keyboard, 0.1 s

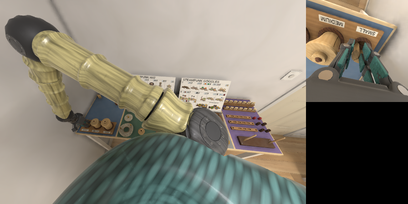R -557 778 373, -4 97 22, -99 -7 10, 23. Base. Camera 849, 0 79 61, 100 0 0

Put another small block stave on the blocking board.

> d4 r16 w11 e5
